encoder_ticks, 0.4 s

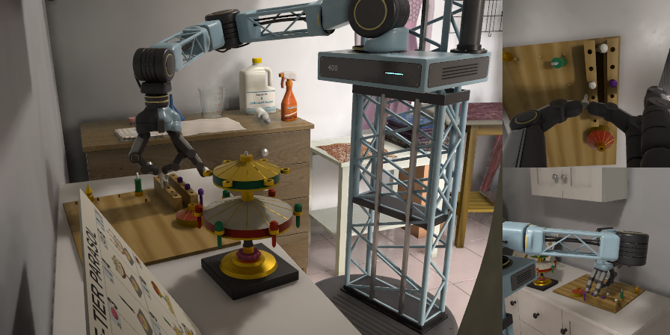R joints 72 94 80 109 -98 82 -122, 644 -216 889, 1 0 -100, -94 35 -1, 7, tips 0 -18 158, 30 110 169, 0 12 160, -30 106 171. Torso joints 640. Base. Camera 1204 899 1283, -58 -76 -30, -79 61 -2
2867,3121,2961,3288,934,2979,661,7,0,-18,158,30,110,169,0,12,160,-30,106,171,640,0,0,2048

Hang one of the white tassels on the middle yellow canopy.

2807,3088,3010,3321,982,3018,724,0,0,-15,156,30,114,166,0,7,158,-30,106,171,639,0,0,2048
